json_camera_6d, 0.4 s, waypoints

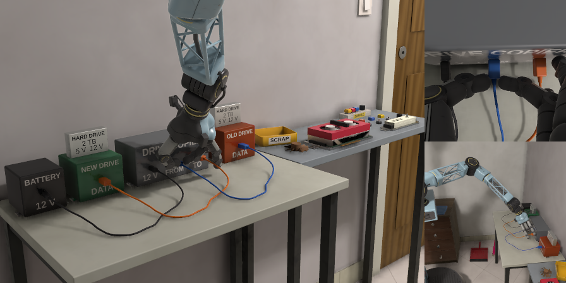R -80 55 1342, -23 71 67, 84 -21 51, 10, tips 0 -19 159, 30 95 176, 0 14 161, -30 95 176. Camera 1242, -2 -96 -27
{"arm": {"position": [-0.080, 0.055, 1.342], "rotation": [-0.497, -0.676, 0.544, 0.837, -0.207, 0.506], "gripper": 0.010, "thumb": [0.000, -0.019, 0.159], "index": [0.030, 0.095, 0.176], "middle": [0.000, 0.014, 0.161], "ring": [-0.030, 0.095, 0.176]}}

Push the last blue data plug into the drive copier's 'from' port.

{"arm": {"position": [-0.080, 0.052, 1.339], "rotation": [-0.490, -0.679, 0.548, 0.841, -0.202, 0.501], "gripper": 0.011, "thumb": [0.000, -0.020, 0.159], "index": [0.030, 0.095, 0.176], "middle": [0.000, 0.015, 0.161], "ring": [-0.030, 0.096, 0.176]}}
